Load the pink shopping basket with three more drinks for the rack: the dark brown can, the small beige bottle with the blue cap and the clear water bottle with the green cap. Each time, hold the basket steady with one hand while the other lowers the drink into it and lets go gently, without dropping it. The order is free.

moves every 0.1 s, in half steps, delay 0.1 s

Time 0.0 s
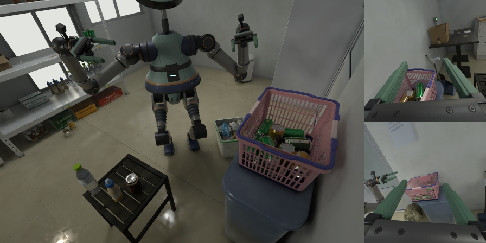C539 R425543417594507467467543416080e359602468 L559559442480507402404517521080e581624518

hold
R493512497503502503500 L509508493504500500500
R482530492506506507500 L526522485511500500500
R470552485510512513500 L546538474519500502500
R457574479515516520500 L563552464528500501500
R449588478518518525500 L575560458532500501500
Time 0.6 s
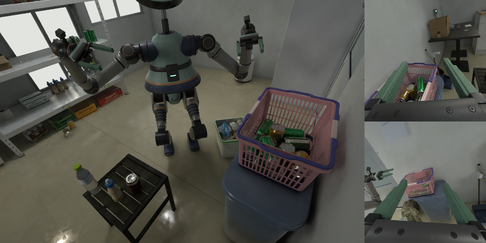C539 R421551414591515461459545421080e356603472 L567565437479517404404514523080e582623519

R443594476519520526500 L577564457534500502500
R443596476521520527500 L580566456532498501500
R442596477519520526500 L578566460530498500500
R442594477519520526500e488502528 L579566462529500499500
R444596478521520527500e490502524 L581566463527500498500
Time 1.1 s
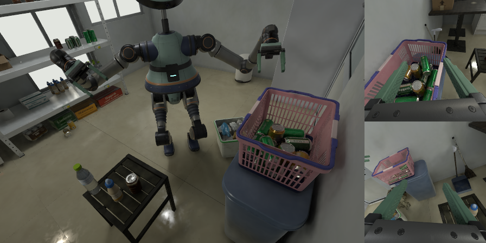C539 R405577408576543451435545439080e350604483 L588582426479545413404506526080e589613521

R443596480518520525500e493508525 L577564463524500499500
R441600481513522525500 L573562466522500499500
R441600479511524524500 L560550471519500497500
R443598480508524523500 L541536481513500499500
R442602482506524522500 L524520489509500499500
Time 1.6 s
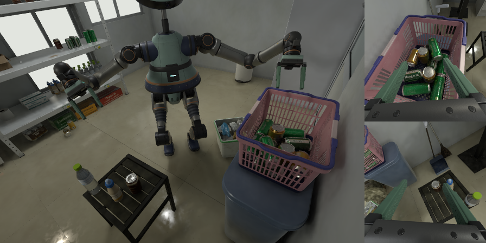C539 R389604402552565445415535460080e349607491 L607598418479562425404500528080e593604515

R444600483506522522500
R444598483508522523500
R445600485507524520500
R445602485507524520500
R444602485506524522500e512520507
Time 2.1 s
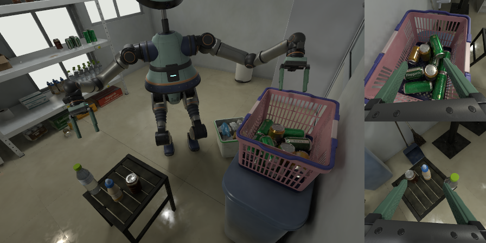C539 R374632397526576441404519481080e350613498 L609600417479564427404500528080e593602512

R446596483506524522500e514522502
R452588486507522520500
R461570490504516515500
R475546493502510510500
R486526498501506507500
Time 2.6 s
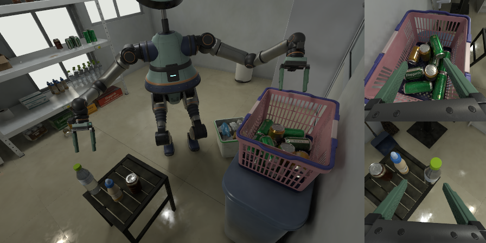C539 R361655393502582442400502500080e353618498 L609600417479564426404500528080e593602513

hold
hold
R501502498 L499498497
R497518488 L489492485504502495500
R491536476 L474482469509502489500
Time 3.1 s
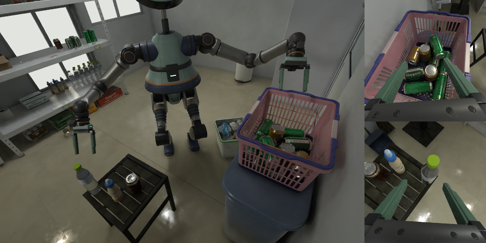C539 R360658392499582443400500502080e354619498 L609599416479565427404500528080e593602512

R486558461 L458468451512504481500e486470431
R485570454501500498500 L448456439517506477500
R489570454 L442452432520508474500
R492564457 L438452432519508471500
R497558462 L434464437519508471500
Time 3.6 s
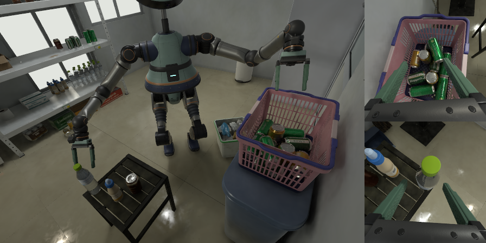C539 R356674381499582443400501502080e360622488 L596589401489578439407514534080e588591493

R500552465 L429478443521508472500
R502544470500498500500 L422498454520504469500
R501536477 L414518461518502468500
R501520487 L411542473515500470500
L417556486514500473500e465510474
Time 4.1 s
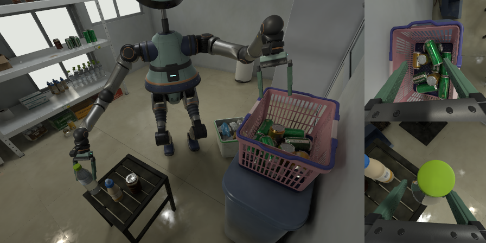C539 R355686373499582443400500502080e369624477 L575589388511589455415532542080e573578473

L415564494514500473500e470504478
R500500500 L417568495515500474500e464500478
L418570498515500476500e454502471
L425568496514500478500e448504473
L447568492511500481500e455506478
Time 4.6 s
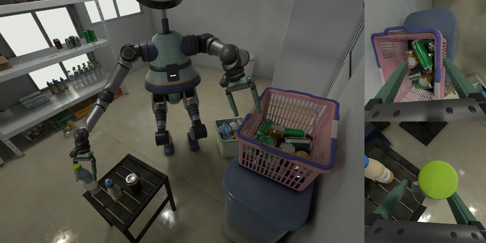C539 R356686373499582443400500502080e370624477 L553607386534588467425546547080e563579466

L475564487507500488500
L503564484504500495500
L517562481
L522550483
L518538488
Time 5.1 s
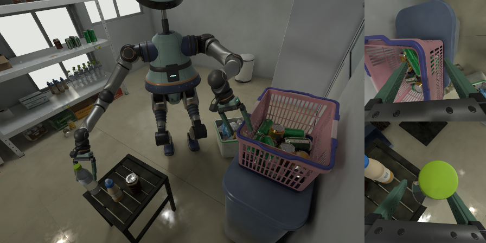C539 R356686373499582443400500502080e369625477 L550624381541587472429550549080e554583462

L511522494
L503508497
hold
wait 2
R500500500500500500474 L500498500500500500460
L500500500500500500460
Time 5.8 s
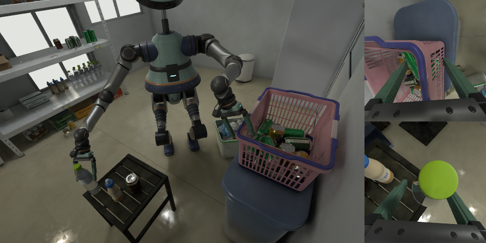C539 R356686373499582443400500502080e369625477 L552628380541587472429550549080e554585462

L500500500500500500460
L500500500500500500460
L500500500500500500460
L500500500500500500460
L500500500500500500460
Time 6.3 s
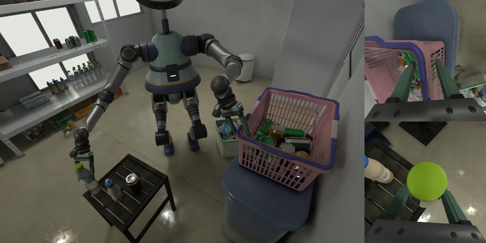C539 R355686373499582443400500502059e369625477 L552628380541587472429550549040e554585462

L500500500500500500465
hold
R500500500500500500490
hold
R500500500501500498494
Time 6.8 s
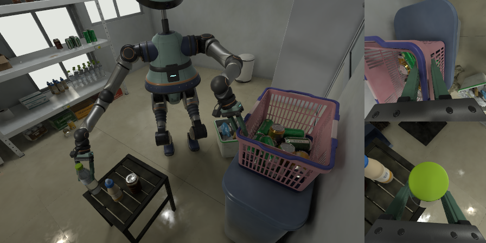C539 R355686373498582443400499502057e369625477 L552628380541587472429550549021e554585462

R500496500
R500476500 L500496500
R503450499e490494509 L499494502
R520430504503496497500 L497492512500504500500
R544428519511488494500 L492492525500508500500
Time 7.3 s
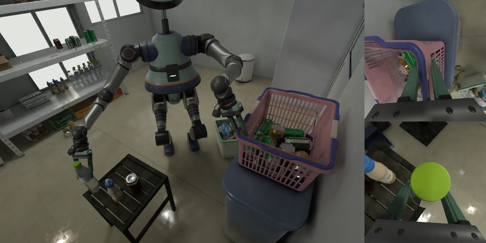C539 R357680373500583444400501501057e368624477 L552628380541587472429550550021e555585462

R568438529519482491500 L490492533500512500500
R585452534523478488500 L488492534500512500500
R593458538525478487500 L486492533500512500500
R592458539525478487500 L486492533500514500500
R593460538526476485500e519496471 L486492533500514500500
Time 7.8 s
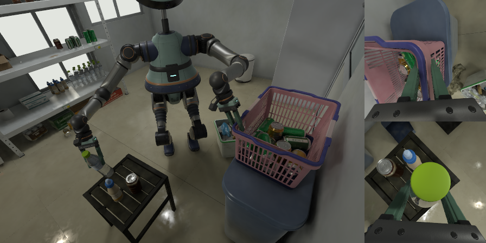C539 R377667382516592464402511485057e366620476 L550628388538587468434550556021e563588467

R595458536526476485500 L486492533500514500500
R594456534526476485500 L486492533500514500500
R595454532524476484500 L486492533500512500500
R595452528522478485500 L489492530500510500500
R595452523518482484500 L490492524500508500500
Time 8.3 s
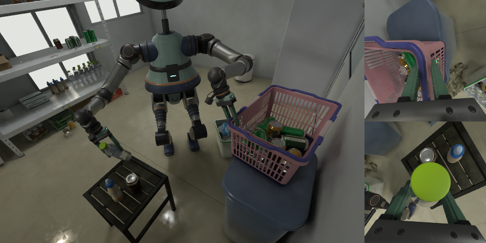C539 R403656392534594492410530469057e372618466 L548628397535587464440550562021e570590472

R600448517507490479500e525494478 L492496514500506500500
R604444512497496477500 L495498507
R600444506495498476500 L495500502
R602444500495498476500
R604440497493498475500
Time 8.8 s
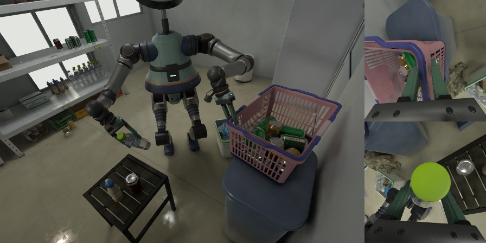C539 R431643395551586498420547463057e380618461 L547628399534587463441550564021e572590474

R602440496493498475500
R597442496495500476500e549508482
R599440497495500476500e555506482
R600440495495498476500
R597442496495498476500
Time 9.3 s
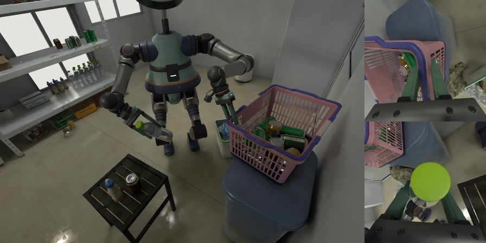C539 R459627394569572494432561459057e393620456 L547628399534587463441550564021e572590474

R593444496494498478500
R582450496495500481500
R558462497497500486500
R535476500498500490500
R515486500499500493500
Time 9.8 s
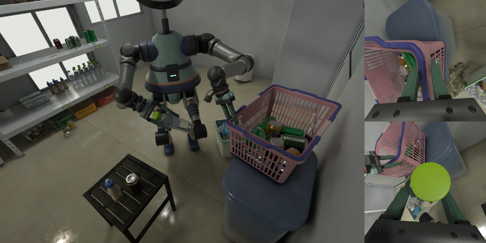C539 R480615393580560492444570456057e405618452 L547628399534587463441550564021e572590474

hold
hold
hold
hold
hold
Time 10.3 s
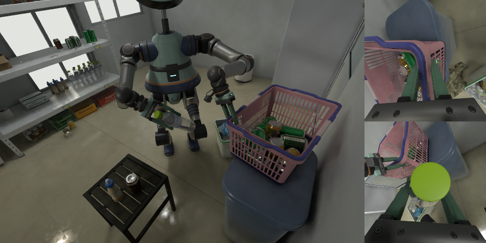C539 R482614393581558492445571455057e406618452 L547628399534587463441550564021e572590474

R497496501
hold
hold
R499496502
hold
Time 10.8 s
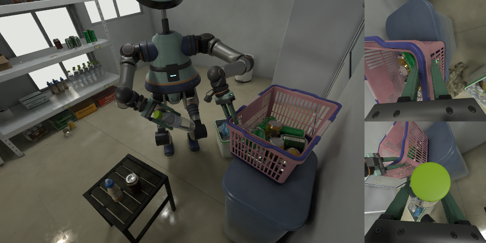C539 R481614393581558492445571456057e406618452 L547628399534587463441550564021e572590474

L495500502500502500540
L495500502500502500540
L497500503500502500540
L502502501500500500540
L502502501500500500539
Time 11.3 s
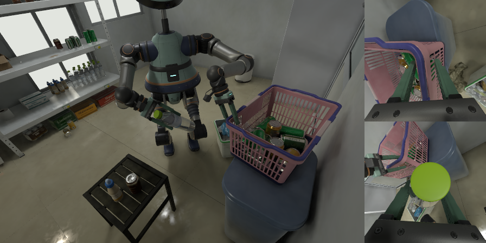C539 R481614393581558492445571455057e405618452 L546628399534587463442550564045e572590474

hold
hold
hold
hold
hold
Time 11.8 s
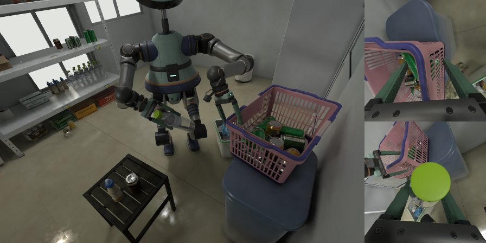C539 R481614393581558492445571455057e405618452 L546628399534587463442550564080e572590474

L499496502
L494478508
L484458517
L474436526e499458491
L470422530501500503500e503436493
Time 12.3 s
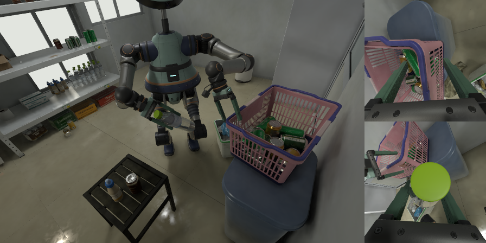C539 R481614393581558492445571455057e405618452 L544622402533587463442550564080e572588473

L475444522498502514500e515456506
L483476508494504528500
L487490501494506534500
L485488500496506535500
L483488499494508534500
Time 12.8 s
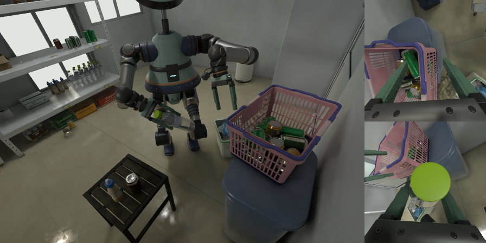C539 R481614393581558492445571455057e406618452 L538611405514590458435540565080e577581476

L484490497493508536500
L485490500493506536500
L480490500493506536500
L470490504491508535500e515530526
L459492509488508532500
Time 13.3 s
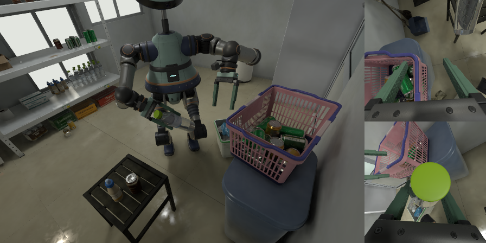C539 R481614393581558492445571455057e406618452 L533608405480586453429521567080e584585484

L449496513487508531500
L441498516487510531500
L436498518486510533500
L438498517484510532500
L438498517484510532500
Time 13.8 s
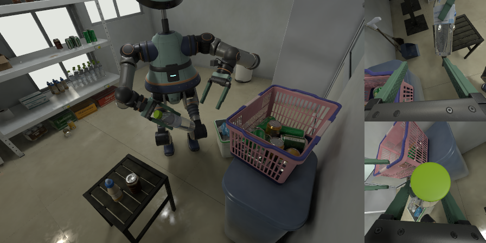C539 R481614393581558492445571455057e406618452 L517607409452569445431509572080e587594491

L438498517484510532500
L440500513484510532500
L440504507487508529500
L436514488491506520500
L431526473
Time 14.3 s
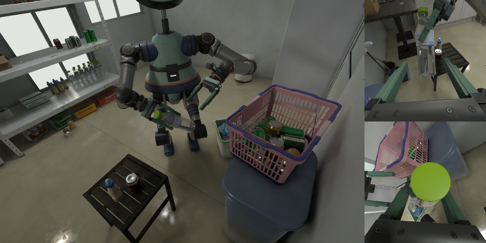C539 R481614393581558492445571455057e405618452 L501608412431545443436500577080e586605497

L444526469
L463518475497500501500
L482510486
L495504496500500500500
hold
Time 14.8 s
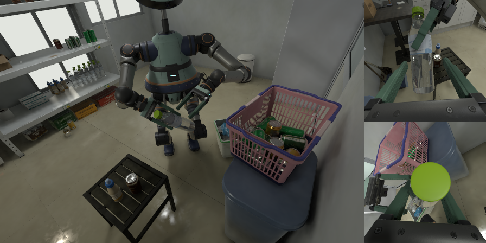C539 R481614393581558492445571455057e406618452 L490613405430542443437500578080e577611490

hold
hold
L500500500
L495506491
L489518474
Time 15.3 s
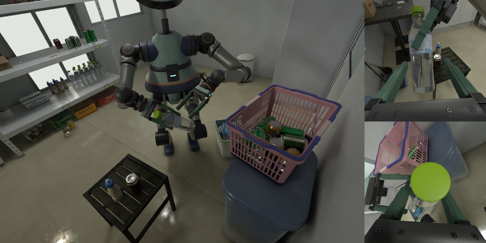C539 R481614393581558492445571455057e405618452 L490614405430542443437500578080e577611490

L479526463498502499500
L466528462
L460524466
L464522472
L476516481
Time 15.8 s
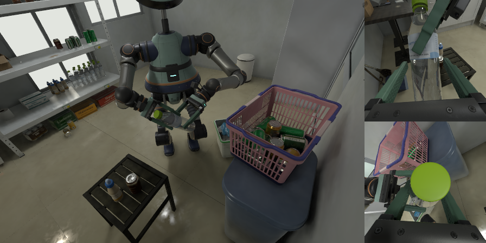C539 R481614393581558492445571455057e405618452 L482620396429542443438501578080e569614483

L490506493
L498500499
hold
hold
L500498500500500500474
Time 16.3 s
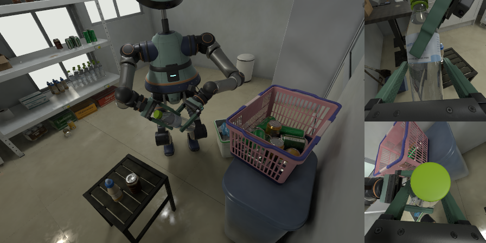C539 R481614393581558492445571455057e405618452 L480622394429542443438501578080e566615481

hold
hold
hold
hold
hold
hold
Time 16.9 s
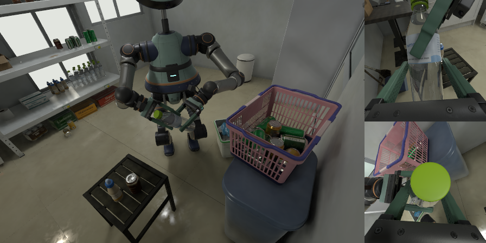C539 R481614393581558492445571455057e405618452 L480622394429542443438501578072e566615481

hold
hold
hold
hold
hold
R500500500500500500521 L500500500500500500490
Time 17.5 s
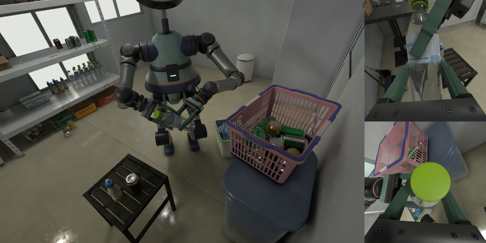C539 R481614393581558492445571455059e405618452 L480622394429542443438501578061e566615481

hold
L499500502500500500490
hold
L500494500500500500495
L500494500
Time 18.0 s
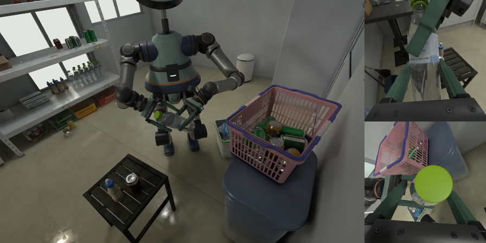C539 R481614393581558492445571455080e406618452 L480622394429542443438501578056e566615481

R493496501
R481488503
R471478503e490496498 L508496491
R463472504 L522496475
R463474504 L540494458500498500500
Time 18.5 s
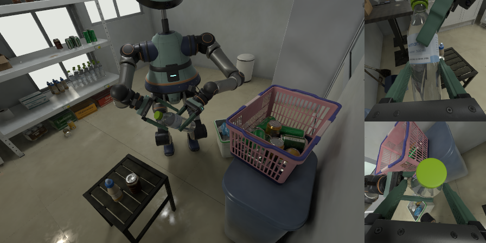C539 R477611393581558492445571455080e404618452 L481622392429543443438501578057e566614481

R470480504 L557492448502496501500
R486486503497498501500 L569482460506490502500
R503494503493494501500 L575472487513480506500
R519500506485488504500 L577462509519474506500
R529502508480484507500 L578458520519472506500
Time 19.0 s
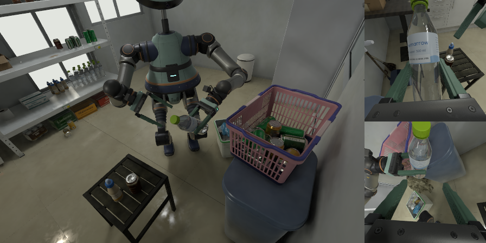C539 R473607394581558492446568451080e401616451 L498618384435545439430493571057e569610480

R535502509475482509500 L576460526519472506500
R540502508472480510500 L578460527521472507500
R542502509470478509500 L576458526521472507500
R540502508470478509500 L576458526518472508500
R540502508470480509500e524496495 L576462526519472506500
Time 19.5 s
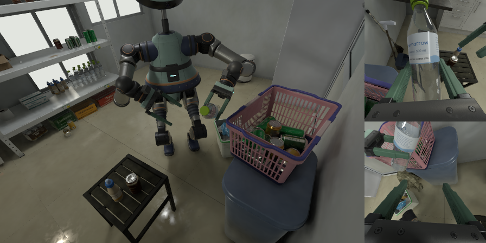C539 R483608397577563491452548426080e405614449 L519607391449553432414477546057e581603488

R539502510470480509500 L576464526521472507500
R539502510472478510500 L578466527521472507500
R540500508472478510500 L578472527519472506500
R540502508471480507500 L579476525519472506500
R540502508470480509500 L580478526519472506500
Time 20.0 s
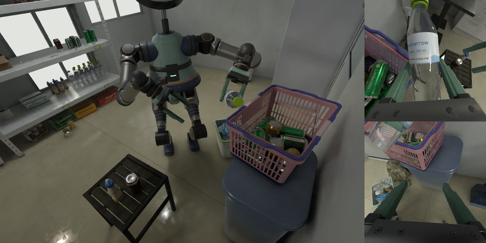C539 R494609399573567489466521408080e410612447 L540598399464563432408465516057e589594496

R540500508472480510500 L580484526519472506500
R542500509470478509500 L581488524518470503500
R537502509470478509500 L577492522516468503500
R535500509471480507500 L577496522515468500500
R534500508471480507500e520496500 L582500522514468497500
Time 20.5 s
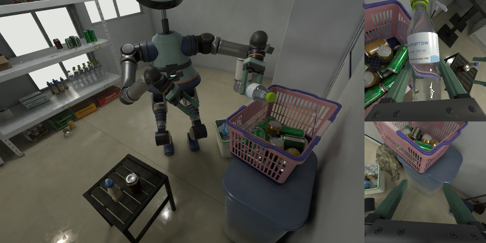C539 R505610401570570483485491401080e415609446 L562595406480573435410460483057e594588502

R532498507471480507500 L577504522514468497500
R532498507470480509500 L577508522515468500500
R530498506470480509500 L580510521513468499500
R530498506471480507500 L580514521513468499500
R531498509469480506500 L581516524514468497500
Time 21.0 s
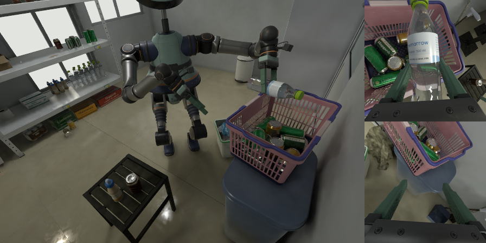C539 R514610403568569477506464407080e420607445 L584598412499582443420465451057e596585506

R531496509468480508500 L581518524516468498500
R532496507470480509500 L581518524516468498500
R530498506471480507500 L579518523513468499500
R531496509469480506500 L579518523513468499500
R531496509468480508500 L577516522514470497500
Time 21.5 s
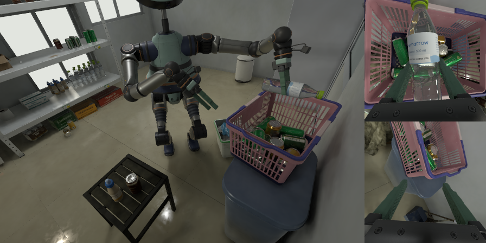C539 R522609405568567470526440424080e423604444 L607604418515589457439474425057e596583507

R530498506471480507500e517496501 L566512519512474497500
R529502504471480507500 L552508516510478498500
R528504501470480509500 L534506512507486499500
R539514495475484507500 L517500505503492499500
R560534487
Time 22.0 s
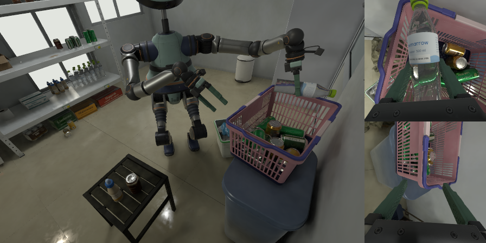C539 R531610406569563465543425450080e427602444 L621608423523593470456483412057e596582504

R564544482497498501500
R547538481
R527524488
R511510496501500498500
hold
